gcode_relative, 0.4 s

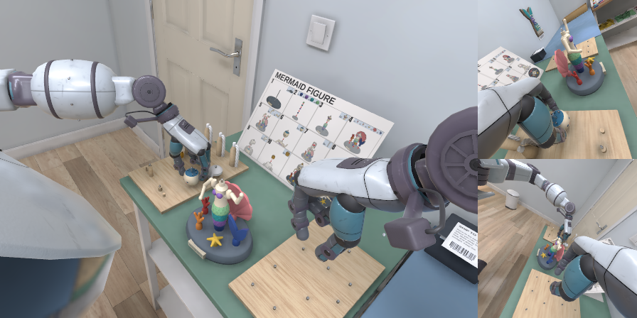R 517 -59 273, 0 0 -100, 19 98 0, 7, tips 21 39 153, 24 78 155, 9 54 93. L 610 376 57, 2 -3 -100, -49 87 -4, 23, tips 21 -27 153, 23 -86 155, 9 -54 87. Camera 239 -167 609, 57 56 -60, 74 -67 8

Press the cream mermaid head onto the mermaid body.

T1 G91 G1 X0.0 Y-0.1 Z0.0 A0.0 B0.0 C0.0 S6.3
T2 G91 G1 X-3.5 Y-32.5 Z53.8 A-0.2 B-0.1 C0.4 S8.2
T2 M100 (middle) 0.0 -0.2 -4.8
